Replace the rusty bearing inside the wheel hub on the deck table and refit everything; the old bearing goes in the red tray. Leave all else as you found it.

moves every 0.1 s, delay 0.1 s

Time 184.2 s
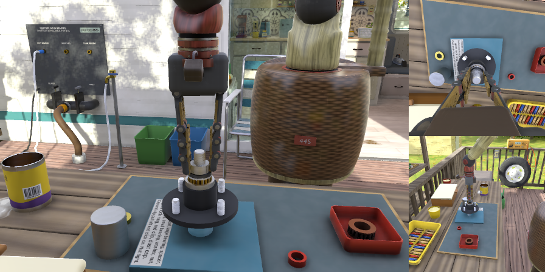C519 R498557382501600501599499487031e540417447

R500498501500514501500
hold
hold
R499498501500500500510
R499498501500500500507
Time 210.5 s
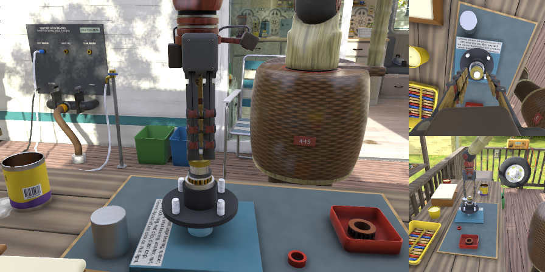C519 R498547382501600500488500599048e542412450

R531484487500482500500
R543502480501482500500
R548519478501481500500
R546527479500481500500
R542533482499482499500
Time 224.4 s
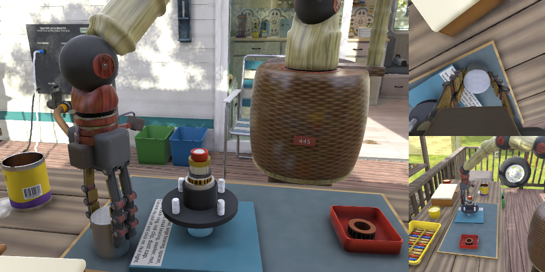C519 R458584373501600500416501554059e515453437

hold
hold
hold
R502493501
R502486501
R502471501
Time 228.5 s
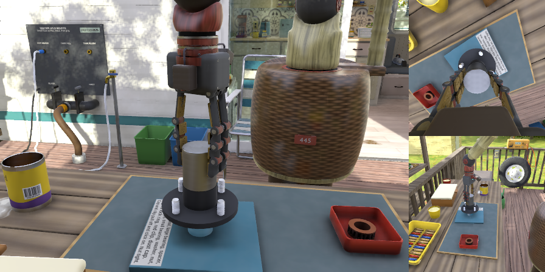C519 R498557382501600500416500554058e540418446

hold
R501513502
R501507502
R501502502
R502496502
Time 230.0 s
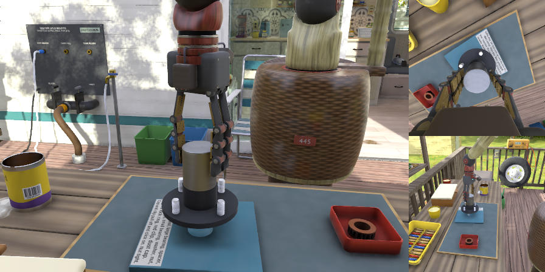C519 R498556382501600500416501554068e541416448

hold
R501493501
R501485501
R501472501
R502463503
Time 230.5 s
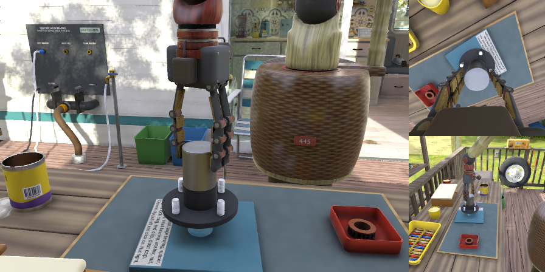C519 R498553382501600500416500554069e541415449

R505458507
R510460515
R516467523
R518475528
R516484524
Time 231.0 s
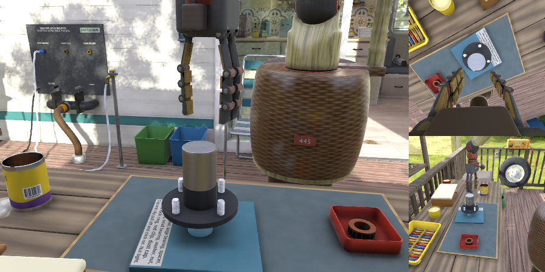C519 R502534389500600500416500554069e548403459

R511491516
R505497507
R501499502
hold
hold
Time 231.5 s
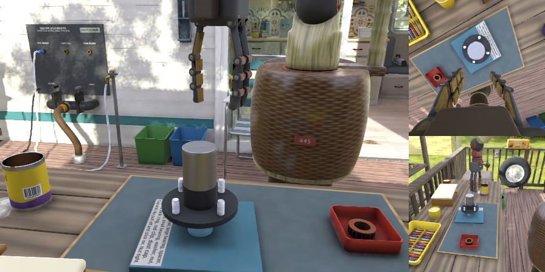C519 R506531395501600500416500554069e552399465

R501497502
hold
hold
R501498501
hold
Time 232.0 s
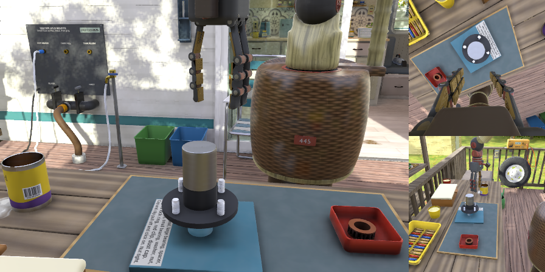C519 R506531395501600500416500554069e552398465

hold
hold
hold
hold
hold
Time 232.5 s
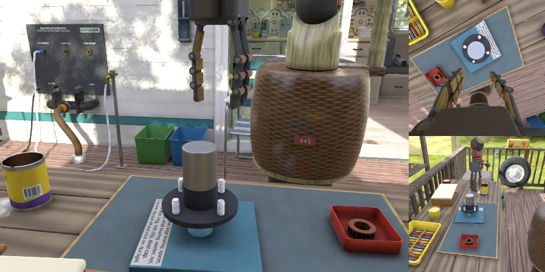C519 R506531395501600500416500554069e552398465

done
